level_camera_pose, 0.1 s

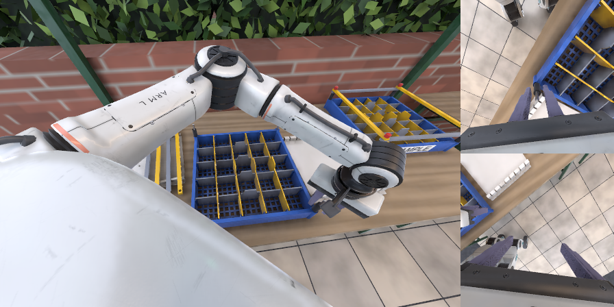R 463 254 -44, -1 100 0, 79 1 -61, 128. L 271 458 180, 12 98 12, -74 1 68, 32. Base. Head 33 50. Camera 549, 0 77 64, 100 0 0
R616564239499600500579501439128 L568615295512598512426501568032 B500500500 E500500

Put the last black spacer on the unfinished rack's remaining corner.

L568614295
